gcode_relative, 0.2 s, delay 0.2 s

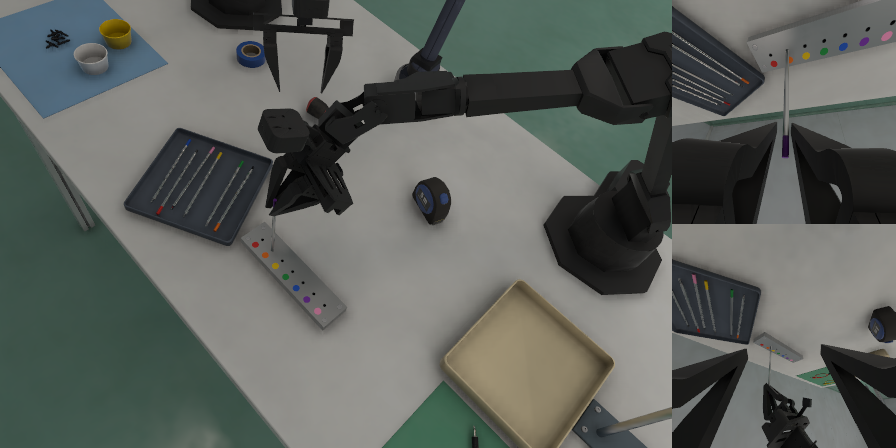R 306 -72 169, 41 40 -82, -71 71 -1, 66. L 494 44 142, 58 -27 -77, 43 90 1, 13. Camera 785 295 713, -48 -25 -84, -63 77 14

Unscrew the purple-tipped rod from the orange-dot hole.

T2 G91 G1 X-0.1 Y1.2 Z-1.5 A0.4 B-0.4 C-14.9 S12.7
